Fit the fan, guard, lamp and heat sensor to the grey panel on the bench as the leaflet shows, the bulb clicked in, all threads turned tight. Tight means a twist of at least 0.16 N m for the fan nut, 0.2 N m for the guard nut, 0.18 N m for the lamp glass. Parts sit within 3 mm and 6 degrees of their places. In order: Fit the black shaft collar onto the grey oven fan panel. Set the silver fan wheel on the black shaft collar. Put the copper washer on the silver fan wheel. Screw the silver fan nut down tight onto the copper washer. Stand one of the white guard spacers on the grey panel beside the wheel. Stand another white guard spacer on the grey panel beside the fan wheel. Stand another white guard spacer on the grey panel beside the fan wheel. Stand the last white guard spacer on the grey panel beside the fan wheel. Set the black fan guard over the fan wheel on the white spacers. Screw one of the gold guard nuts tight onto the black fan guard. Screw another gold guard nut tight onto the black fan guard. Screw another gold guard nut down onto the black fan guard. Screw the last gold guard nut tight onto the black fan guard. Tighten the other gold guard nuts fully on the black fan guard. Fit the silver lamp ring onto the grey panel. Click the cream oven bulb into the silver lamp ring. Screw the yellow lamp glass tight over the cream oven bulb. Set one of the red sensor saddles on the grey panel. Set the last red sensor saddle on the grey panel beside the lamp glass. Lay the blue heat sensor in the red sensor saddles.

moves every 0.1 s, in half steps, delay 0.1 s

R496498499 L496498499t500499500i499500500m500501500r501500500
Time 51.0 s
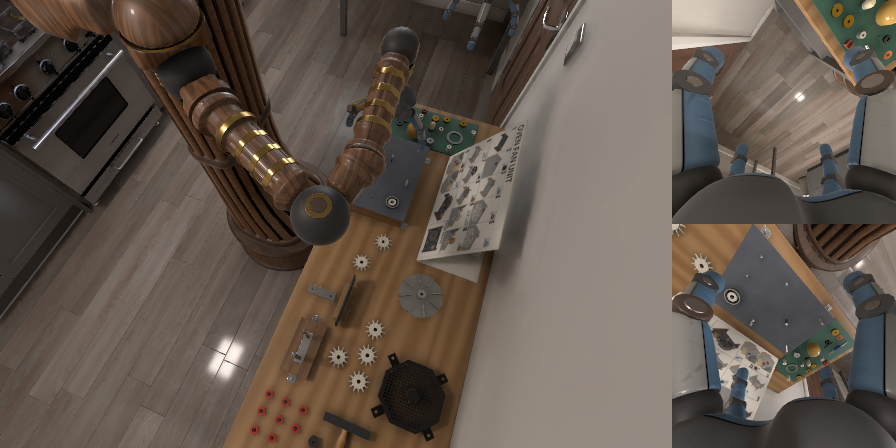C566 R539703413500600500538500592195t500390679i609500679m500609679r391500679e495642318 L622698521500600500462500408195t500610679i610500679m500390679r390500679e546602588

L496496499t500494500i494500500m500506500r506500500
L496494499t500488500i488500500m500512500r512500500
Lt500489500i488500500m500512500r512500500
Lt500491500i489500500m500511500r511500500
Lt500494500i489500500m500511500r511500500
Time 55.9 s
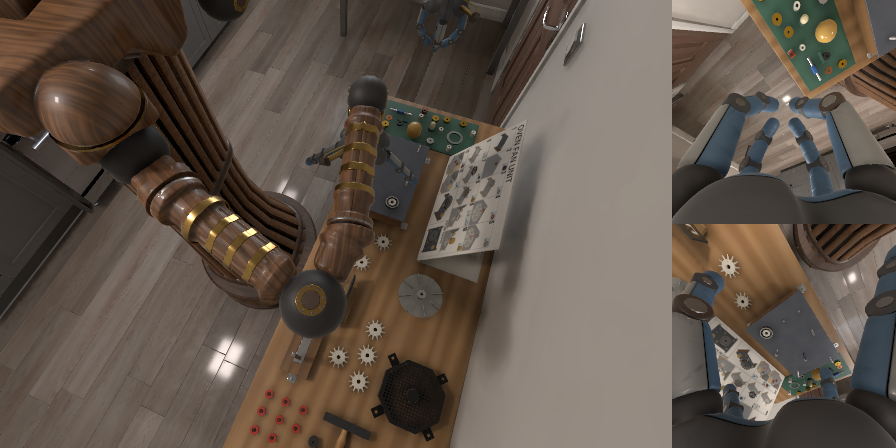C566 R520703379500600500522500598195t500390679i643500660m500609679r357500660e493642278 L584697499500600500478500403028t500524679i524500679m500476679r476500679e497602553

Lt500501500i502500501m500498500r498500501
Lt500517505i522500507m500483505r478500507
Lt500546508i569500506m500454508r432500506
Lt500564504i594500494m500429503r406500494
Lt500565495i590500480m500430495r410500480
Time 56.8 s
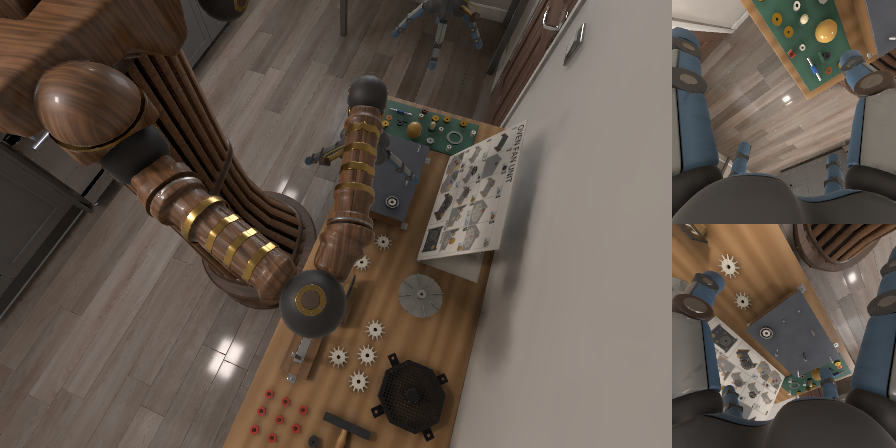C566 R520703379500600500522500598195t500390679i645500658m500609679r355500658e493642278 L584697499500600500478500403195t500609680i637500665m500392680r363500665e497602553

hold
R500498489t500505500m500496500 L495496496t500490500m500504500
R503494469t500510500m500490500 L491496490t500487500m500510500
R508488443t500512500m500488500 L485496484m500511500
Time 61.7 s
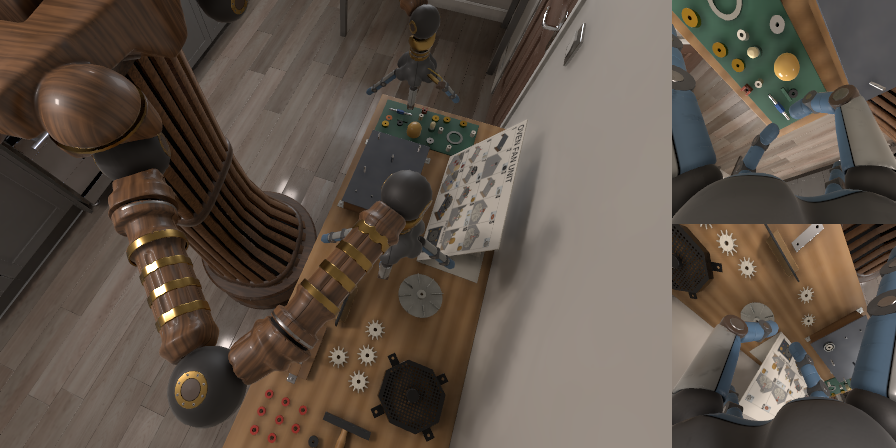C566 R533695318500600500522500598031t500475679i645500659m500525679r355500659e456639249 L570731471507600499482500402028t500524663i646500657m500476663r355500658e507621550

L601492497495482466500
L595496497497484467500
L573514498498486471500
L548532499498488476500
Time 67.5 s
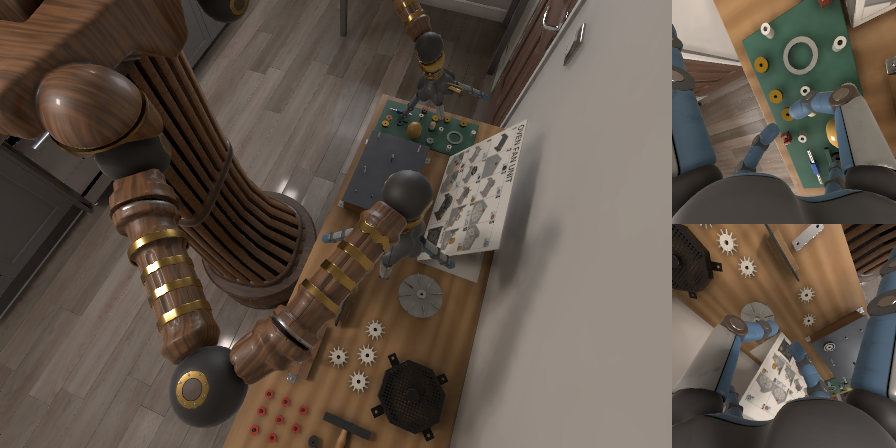C566 R533695318500600500522500598031t500475679i645500659m500525679r355500659e456639249 L597747470537593499498500400028t500524663i646500657m500476663r356500660e513637546

L496504500r498500498
hold
hold
Lr497499497
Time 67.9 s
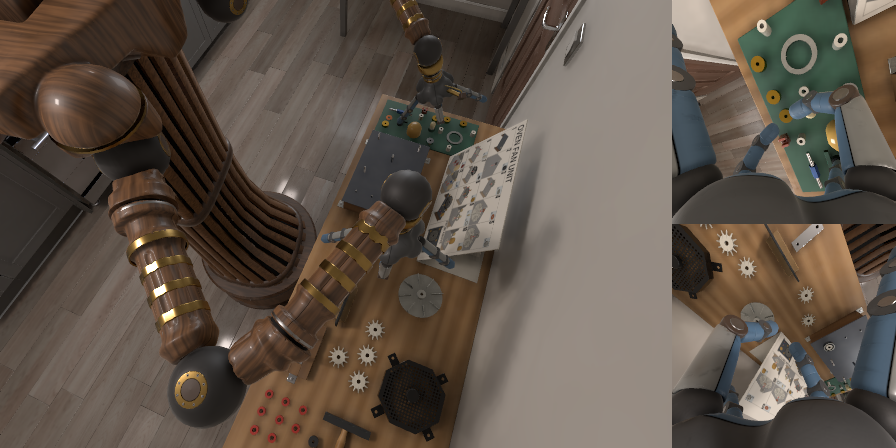C566 R533695318500600500522500598031t500475679i645500659m500525679r355500659e456639249 L597749470536593499498500400028t500524663i646500657m500476663r357500660e513638546

hold
Lr496499496
L495500496
L491502490501500498500
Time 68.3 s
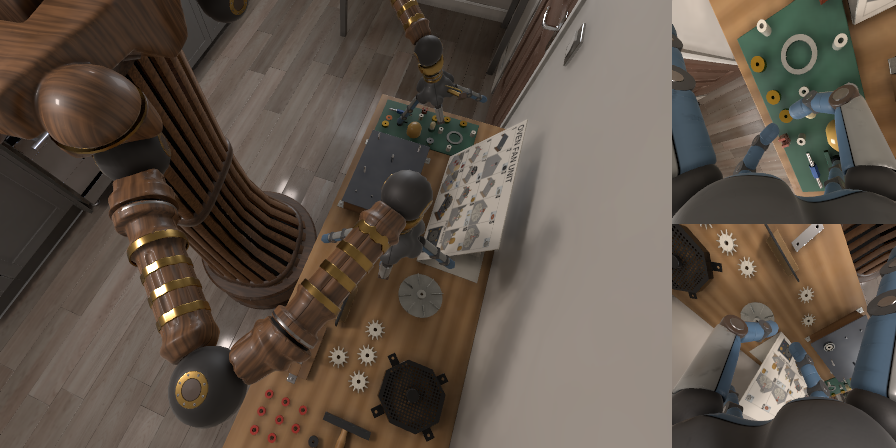C566 R533695318500600500522500598031t500475679i645500659m500525679r355500659e456639249 L597749470536593499498500400028t500524663i646500657m500476663r356500660e513638546

L487502484r495500495
L485502484
L490500488r495501494
Lr494501494
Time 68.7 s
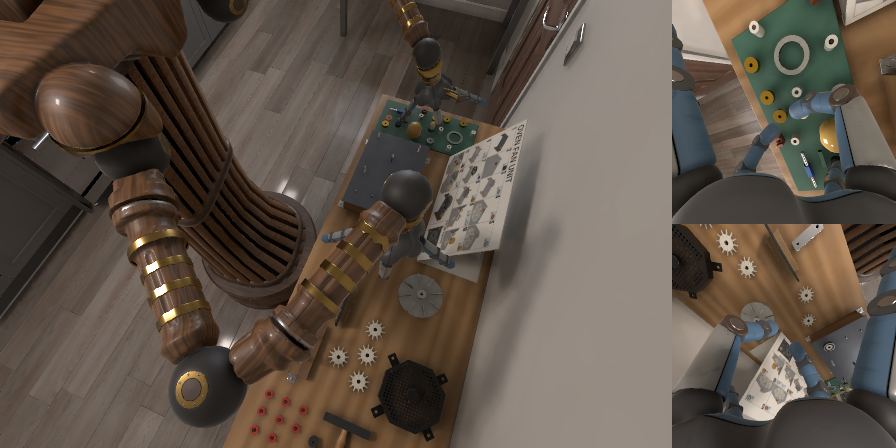C566 R533695318500600500522500598031t500475679i645500659m500525679r355500659e456639249 L595749468536593500498500400028t500524663i646500657m500476663r356499659e514639545

Lr494502493
Lr494502493
Lr493501491
Lr493501491
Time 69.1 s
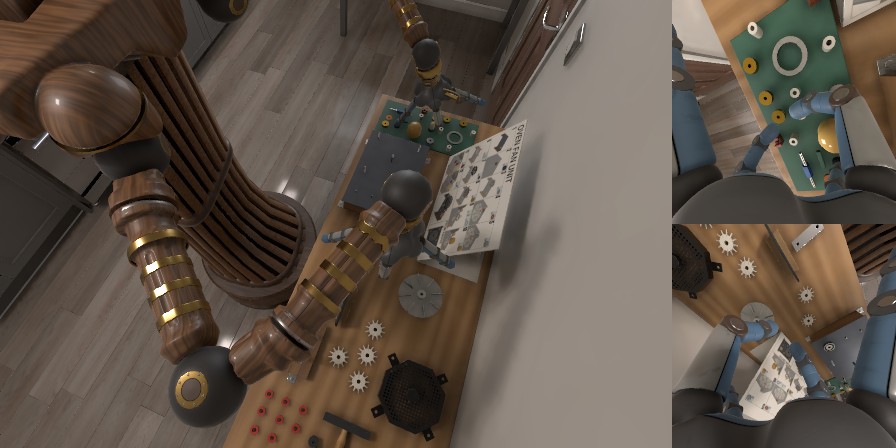C566 R533695318500600500522500598031t500475679i645500659m500525679r355500659e456639249 L595749467536593500498500400028t500524663i646500657m500476663r354500657e514639545

Lr492501490
Lr493500492
L496500499r493500491
L492498493r492500490
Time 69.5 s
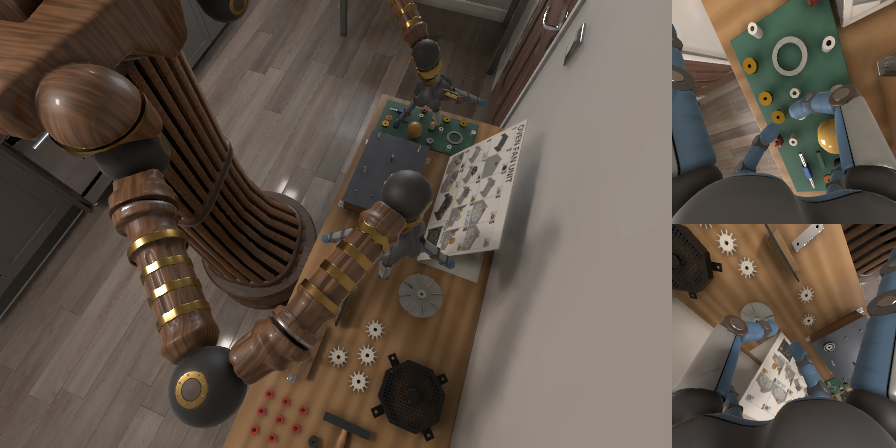C566 R533695318500600500522500598031t500475679i645500659m500525679r355500659e456639249 L595749467536593500498500400028t500524663i646500657m500476663r351501654e514639545

L486498486r492500490
L485498484r495500493
L484498486r501499501
L480498484r503499503
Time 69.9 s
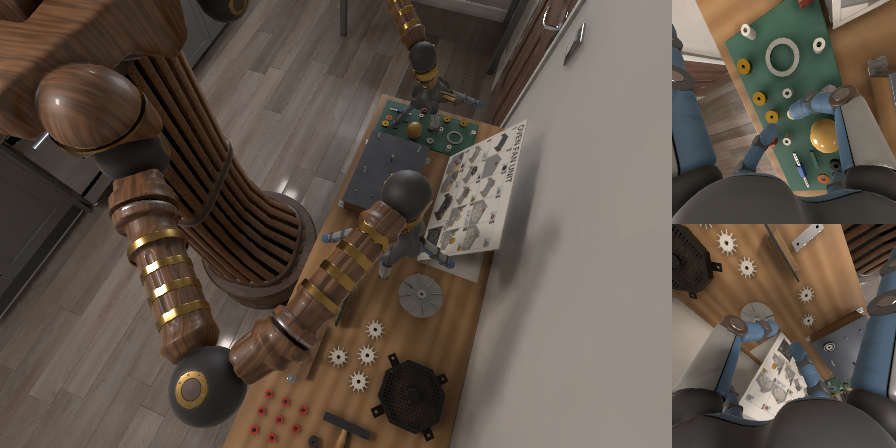C566 R533695318500600500522500598031t500475679i645500659m500525679r355500659e456639249 L592749464537593500498500400028t500524663i646500657m500476663r348501652e514639544

L477498483r503500503
L478500485r501500501
L479500488
L479498492r499500499
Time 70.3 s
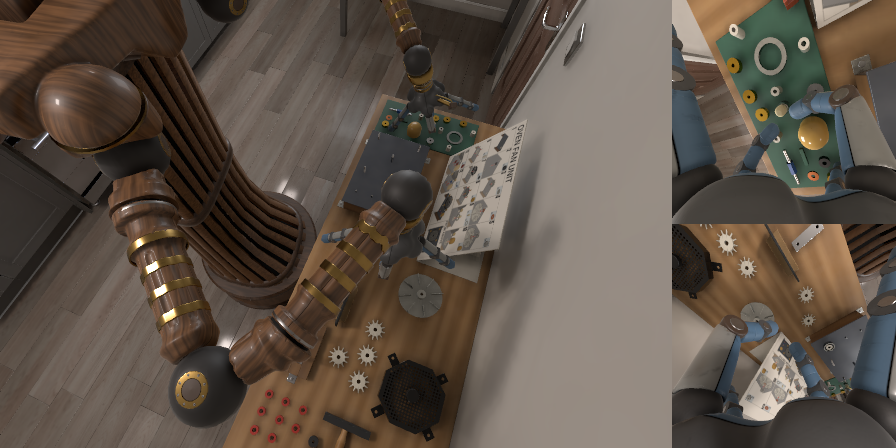C566 R533695318500600500522500598031t500475679i645500659m500525679r355500659e456639249 L587749461537593500498500400028t500524663i646500657m500476663r354500658e514640544

L478498496
L475498499
L474498501
L475498504
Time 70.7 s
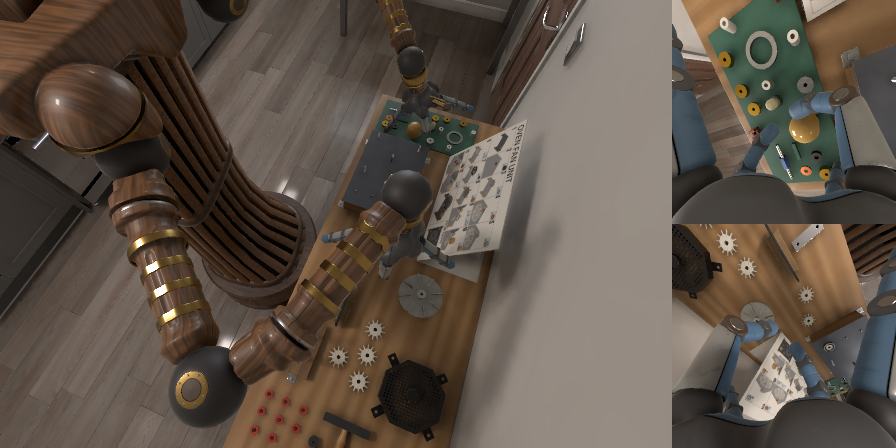C566 R533695318500600500522500598031t500475679i645500659m500525679r355500659e456639249 L583749460537593500498500400028t500524663i646500657m500476663r355500659e513640545

L478498507
L479498511
L481498512
L487500506
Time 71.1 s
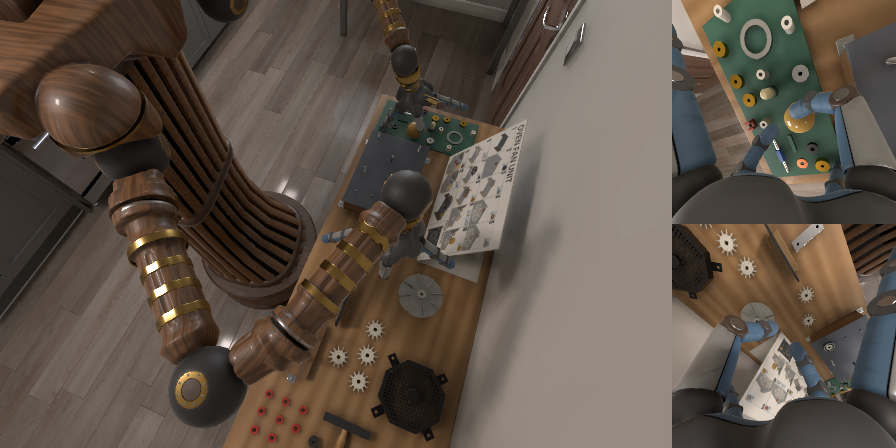C566 R533695318500600500522500598031t500475679i645500659m500525679r355500659e456639249 L578749462537593500498500400028t500524663i646500657m500476663r355500659e510640548

L493496502
L498482499
L500472500
L498478499
